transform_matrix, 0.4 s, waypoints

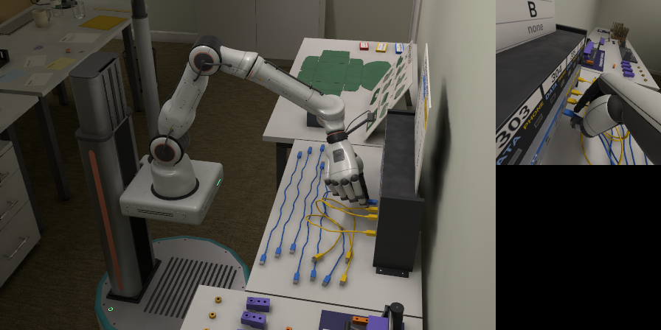R 720 -91 92, 44 0 -90, -1 -100 -1, 1, tips 20 50 176, 23 84 177, 9 61 98, -14 58 87, -31 56 79. Base. Camera 745 -1514 1144, -22 81 -55, 97 24 -3
matrix: 0.897 -0.008 0.443 0.720 -0.010 -1.000 0.003 -0.091 0.443 -0.007 -0.897 0.092; gripper: 0.001; thumb: 0.020 0.050 0.176; index: 0.023 0.084 0.177; middle: 0.009 0.061 0.098; ring: -0.014 0.058 0.087; little: -0.031 0.056 0.079
base: 0.000 0.000 0.000

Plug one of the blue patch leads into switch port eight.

matrix: 0.871 0.004 0.491 0.718 0.001 -1.000 0.006 -0.089 0.491 -0.005 -0.871 0.092; gripper: 0.000; thumb: 0.023 0.062 0.172; index: 0.025 0.071 0.174; middle: 0.009 0.061 0.096; ring: -0.014 0.058 0.085; little: -0.029 0.057 0.077
